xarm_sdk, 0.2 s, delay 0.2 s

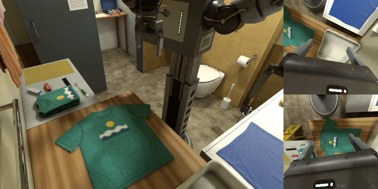R 313 49 1243, 0 0 -100, 0 100 0, 110. L 352 532 1250, 6 -11 -99, 1 99 -11, 110. Base. Camera 799 502 1513, -56 -56 -62, -71 70 0
right.set_servo_cartesian([312.8, 48.9, 1243.5, -180.0, 0.0, 180.0])
right.set_gripper_position(850)
left.set_servo_cartesian([352.3, 532.2, 1250.2, -173.9, 3.4, 179.6])
left.set_gripper_position(850)
base.move(0.0, 0.0, 0.0)

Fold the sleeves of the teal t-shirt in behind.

right.set_servo_cartesian([312.9, 49.2, 1243.7, -180.0, 0.0, 180.0])
left.set_servo_cartesian([345.6, 536.8, 1199.0, -162.6, 10.4, 177.6])
base.move(0.2, 0.0, 0.0)
